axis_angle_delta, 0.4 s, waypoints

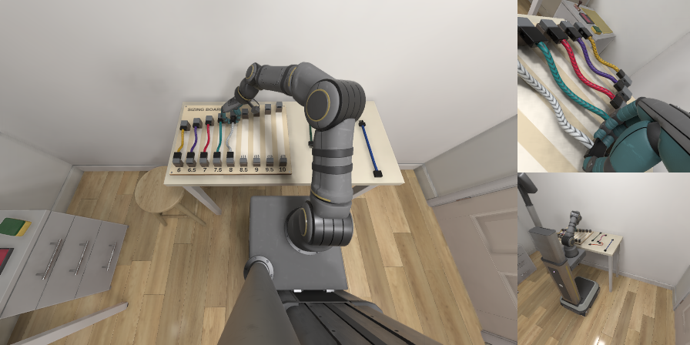R 488 267 850, 0 0 -100, -3 100 0, 20, tips 12 22 104, 17 55 105, 4 55 105. Base. Head 0 66. Camera 0 159 1415, 41 0 -91, 0 -100 0

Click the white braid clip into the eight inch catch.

position: 1.5 0.0 0.1; rotation: -0.21 -0.40 -0.89 1.0; gripper: 0.5; thumb: 0.2 2.5 -1.0; index: 0.0 -1.5 -0.5; middle: 0.0 -1.1 -0.4
base: 0.0 0.0 0.0
